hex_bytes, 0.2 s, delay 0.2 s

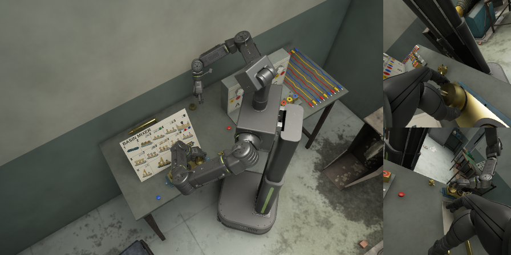R -57 1474 1123, 3 100 2, -2 2 -100, 81, tips 12 -7 104, 20 86 105, 5 86 105, -9 34 55, -18 33 50. L -90 1617 767, 0 100 0, -96 0 -27, 52, tips 13 -11 105, 19 -77 108, 5 -75 106, -9 -36 47, -18 -35 43. Base. Camera 1692, -7 85 52, 100 8 0

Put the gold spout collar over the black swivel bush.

84D7A37BF8E190593E00F8008008008008008008008008008008008008008008009D784D72180080080031980083A8008017D47F880080080080180982F7FE806827800800800
